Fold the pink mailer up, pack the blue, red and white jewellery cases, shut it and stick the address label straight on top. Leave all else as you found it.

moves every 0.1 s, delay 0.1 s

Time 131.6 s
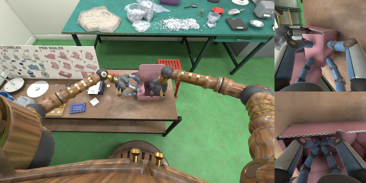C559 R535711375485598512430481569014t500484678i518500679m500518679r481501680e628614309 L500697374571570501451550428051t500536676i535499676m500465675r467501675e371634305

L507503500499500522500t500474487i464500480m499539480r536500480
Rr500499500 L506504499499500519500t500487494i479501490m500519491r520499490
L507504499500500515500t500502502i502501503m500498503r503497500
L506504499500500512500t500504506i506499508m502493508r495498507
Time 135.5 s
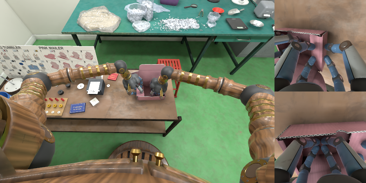C559 R535711375485598512430481569013t500485677i517500679m500518679r482500679e628614309 L501702374536593500435525428045t500531678i533499679m501466679r472500679e382617331

L500505500500500508500e514490516
L500504499500500511500
L500505500500500513500t500499500i494501498m499505498r502499499
Rr498499501 L500506500500500513500t500498500i494502498m499506498r503499499
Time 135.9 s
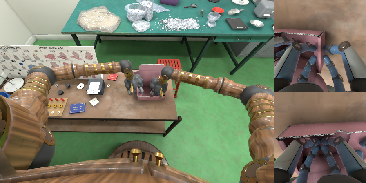C559 R535711375484598512430480569013t500485677i517500679m500518679r482500679e628614309 L500704374522598500432515428034t500526676i527498677m501472677r476500676e390613338

L500507500500500512500t500497499i493502497m499506497r504500498
Rt500473510 L501509499500500510500t500496499i492501497m498507497r505500498
L500511500500500509500t500496499i492502497m498507497r505500498
L498513500500500508500t500497499i491503497m497508497r505499498
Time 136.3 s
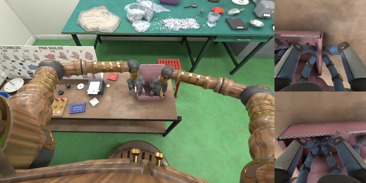C559 R535711375484598512430480569013t500485677i517500679m500518679r482500679e628614309 L501707374507600500431505428027t500522676i525495676m504475676r480502674e399611345

R502512498 L497514500500500507500t500497498i490504496m496509496r506499498
L497513499500500506500t500496498i489505495m495510496r506498497
Lt500496498i488507495m494511496r507498497
Rr499500502 L496509499499499503500t500495498i487507494m493512495r508497496
